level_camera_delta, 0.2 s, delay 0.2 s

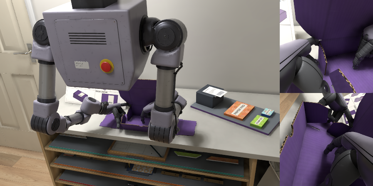R -12 812 1191, 0 100 2, -78 -1 63, 52, tips 15 0 124, 24 90 126, 5 44 75, -11 40 66, -27 37 59. L -140 803 1234, 62 76 -21, -39 7 -92, 96, tips 15 38 107, 29 -133 104, 5 -37 67, -11 -32 64, -27 -44 103. Base. Camera 829, -4 47 88, 100 9 0

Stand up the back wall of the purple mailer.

R499501497500500500466t500527499i498484500m500500500r500500500l500501499 L501505491499501498500t500499500i500501500m500498498r500494495l501497503 B500500500
